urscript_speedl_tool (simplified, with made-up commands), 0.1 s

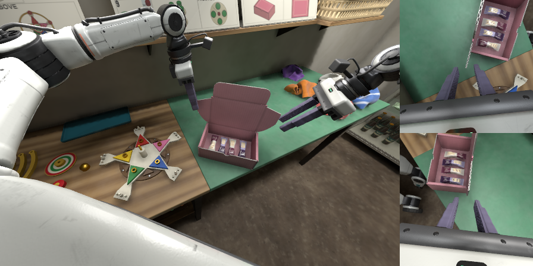R 307 341 348, -49 86 14, 31 2 95, 40. L -21 318 440, 20 98 3, 11 1 -99, 40. Base. Head 18 49. Camera 1280, 0 75 66, 100 0 0

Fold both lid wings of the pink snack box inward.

right: speedl(in_tool([0.083, -0.038, 0.075, -0.38, 0.04, 0.52]), a=5)
right: rq_move(223)
left: speedl(in_tool([0.074, 0.048, 0.035, -0.13, 0.16, 0.40]), a=5)
left: rq_move(224)
set_base([0.000, 0.000, 0.00])
set_head([0.00, 0.00])
